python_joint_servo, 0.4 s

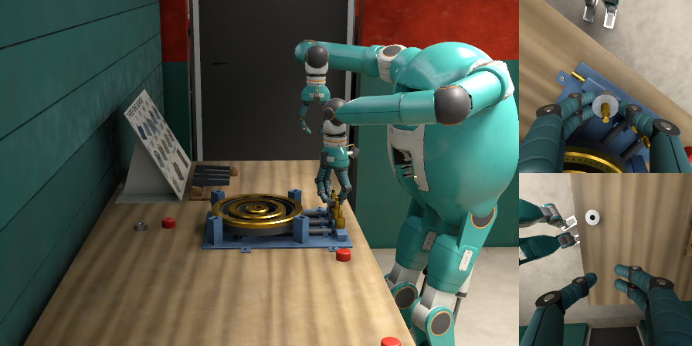R joints 75 76 -54 134 96 -93 95, 326 -219 153, 1 0 -100, 94 -34 1, 24, tips 0 -21 146, 12 20 146, -12 19 147. L joints 82 57 -76 101 -93 81 164, 462 179 60, 0 0 -100, -22 97 0, 29, tips 0 25 145, 12 -21 147, -12 -21 147. Torso joints 482. Base. Camera 1263 1697 628, -35 -89 -28, -93 36 0
right.servo_j([1.302, 1.318, -0.943, 2.332, 1.679, -1.624, 1.663])
right.gripper.move(0.024)
right.move_thumb(0.000, -0.021, 0.146)
right.move_index(0.012, 0.020, 0.146)
right.move_middle(-0.012, 0.019, 0.147)
left.servo_j([1.438, 0.999, -1.327, 1.761, -1.616, 1.412, 2.862])
left.gripper.move(0.029)
left.move_thumb(0.000, 0.025, 0.145)
left.move_index(0.012, -0.021, 0.147)
left.move_middle(-0.012, -0.021, 0.147)
torso.move(0.482)
base.move(0.000, 0.000, 0.000)

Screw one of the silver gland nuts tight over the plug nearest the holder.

right.move_thumb(0.000, -0.020, 0.146)
right.move_index(0.012, 0.020, 0.147)
right.move_middle(-0.012, 0.020, 0.147)
left.servo_j([1.438, 1.000, -1.328, 1.765, -1.620, 1.412, 2.663])
left.gripper.move(0.011)
left.move_thumb(0.000, 0.002, 0.137)
left.move_index(0.012, -0.004, 0.139)
left.move_middle(-0.012, -0.002, 0.139)
